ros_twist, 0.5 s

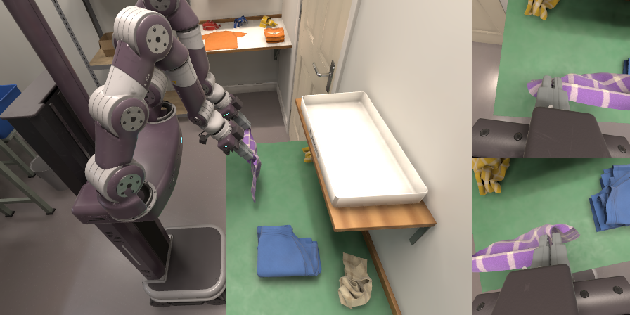R 377 19 1017, 58 -4 -81, -7 -100 -1, 5. L 377 175 1016, 58 -4 -81, -7 -100 1, 2. Base. Camera 372 -583 1653, -4 68 -73, 100 -2 -7

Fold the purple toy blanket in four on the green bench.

right_twist: {linear: {x: 0.037, y: 0.001, z: -0.093}, angular: {x: 0.00, y: 0.00, z: 0.00}}
right_gripper: {position: 0.000}
left_twist: {linear: {x: 0.037, y: 0.000, z: -0.094}, angular: {x: 0.00, y: 0.00, z: 0.00}}
left_gripper: {position: 0.003}
cmd_vel: {linear: {x: 0.000, y: 0.000}, angular: {z: 0.000}}
